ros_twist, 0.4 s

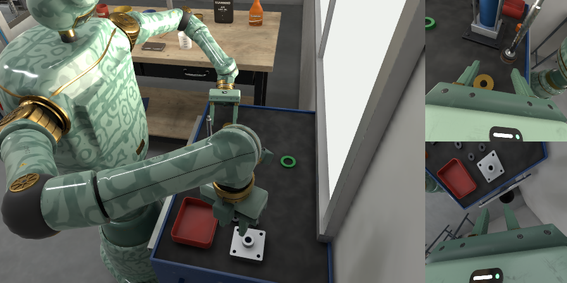R 518 -324 243, 0 0 -100, 95 -32 0, 32. L 390 179 48, 9 -84 -53, -99 -11 0, 70. Base. Camera 576 -636 795, -19 68 -71, 97 22 -5

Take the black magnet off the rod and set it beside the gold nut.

right_twist: {linear: {x: 0.001, y: 0.000, z: 0.000}, angular: {x: 0.00, y: 0.00, z: 0.00}}
right_gripper: {position: 0.032}
left_twist: {linear: {x: -0.050, y: -0.073, z: 0.038}, angular: {x: 0.21, y: 0.01, z: -0.41}}
left_gripper: {position: 0.070}
cmd_vel: {linear: {x: 0.000, y: 0.000}, angular: {z: 0.000}}
